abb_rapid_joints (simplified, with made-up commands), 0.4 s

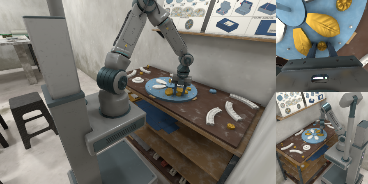R joints -19 31 -40 121 33 39 -74, 473 -101 46, 0 0 -100, 51 -86 0, 39. Torso joints 402. Base. Camera -199 -502 458, 55 68 -49, 78 -62 2
MoveAbsJ [-19.4,31.4,-40.5,120.6,32.7,39.0,-74.0], v10, fine, tool0;
g_MoveTo 38.9;
Set_torso [401.7];
Set_base [0.0,0.0,0.0];

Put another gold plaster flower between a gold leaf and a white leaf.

MoveAbsJ [-19.9,30.6,-41.2,120.6,31.8,39.7,-73.4], v10, fine, tool0;
